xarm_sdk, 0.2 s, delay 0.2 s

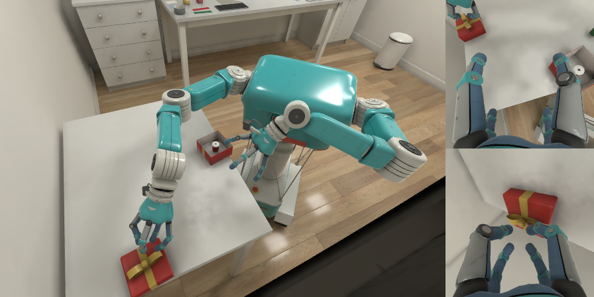R 790 -264 832, 68 0 -73, -8 99 -8, 34, tips 0 -24 122, 23 0 121, 0 23 122, -23 0 122. L 477 -119 875, 39 -52 -76, -41 -84 37, 126, tips 0 73 123, 73 0 123, 0 -73 123, -73 0 123. Camera 903 -53 1432, -62 -19 -77, -35 94 5
right.set_servo_cartesian([790.2, -264.2, 832.3, -174.1, 42.6, -171.1])
right.set_gripper_position(228)
right.move_thumb(0.0, -24.0, 121.9)
right.move_index(23.1, 0.0, 121.3)
right.move_middle(0.0, 23.2, 121.6)
right.move_ring(-22.9, 0.0, 121.6)
left.set_servo_cartesian([476.7, -118.9, 875.3, 154.1, -32.5, -11.2])
left.set_gripper_position(850)
left.move_thumb(0.0, 72.7, 123.1)
left.move_index(72.8, 0.0, 123.1)
left.move_middle(0.0, -72.8, 123.1)
left.move_ring(-72.8, 0.0, 123.1)

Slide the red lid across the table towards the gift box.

right.set_servo_cartesian([821.0, -262.5, 803.0, -174.5, 42.3, -172.1])
right.set_gripper_position(231)
right.move_thumb(0.0, -25.4, 123.2)
right.move_index(25.2, 0.0, 123.4)
right.move_middle(0.0, 24.8, 123.7)
right.move_ring(-25.0, 0.0, 123.7)
left.set_servo_cartesian([476.6, -118.8, 875.4, 154.1, -32.5, -11.2])
